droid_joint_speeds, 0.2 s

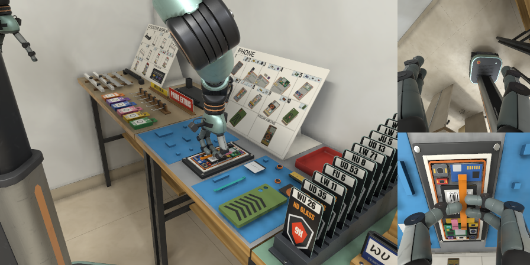R joints -32 37 94 36 -62 -40, 232 -432 801, 0 1 -100, 74 67 1, 4, tips 0 -11 129, 12 10 131, -12 10 130. L joints 14 20 102 21 -115 95, 469 332 1028, 0 0 -100, 0 -100 0, 126, tips 0 75 145, 12 -74 147, -12 -74 147. Torso joints 890. Base. Camera -541 -486 1283, 88 11 -46, 12 -99 0

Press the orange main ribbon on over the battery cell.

[0.05, -0.07, -0.10, -0.03, 0.03, -0.07, 1.00, 0.000, 0.000, 0.000, 0.000, 0.000, 0.000, 0.000, 0.000, 0.000, 0.00, 0.00, 0.00, -0.01, 0.00, 0.00, 0.00, 0.000, 0.000, 0.000, 0.000, 0.000, 0.000, 0.000, 0.000, 0.000, 0.000, 0.000, 0.000, 0.00]
